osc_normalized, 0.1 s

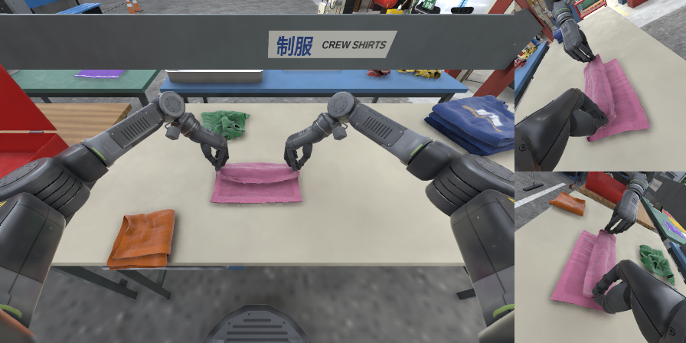R 548 -125 876, -20 0 -98, 19 98 -4, 0, tips 12 39 124, 22 49 125, 8 51 125, -13 47 122, -28 49 109. L 548 131 877, -20 0 -98, -19 98 4, 0, tips 13 -50 122, 22 -47 125, 4 -52 126, -13 -47 122, -28 -48 109. Base. Head 0 45. Camera 105 0 1355, 66 0 -75, 0 -100 0

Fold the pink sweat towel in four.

[-0.050, -0.002, -0.017, 0.006, 0.022, 0.010, 1.00, 0.000, 0.000, 0.000, 0.000, 0.000, 0.000, 0.000, 0.000, 0.000, 0.000, 0.000, 0.000, 0.000, 0.000, 0.000, -0.048, 0.006, -0.014, 0.000, 0.024, -0.017, 0.99, 0.000, 0.000, 0.000, 0.000, 0.000, 0.000, 0.000, 0.000, 0.000, 0.000, 0.000, 0.000, 0.000, 0.000, 0.000, 0.000, 0.000, 0.000, 0.000, 0.000]
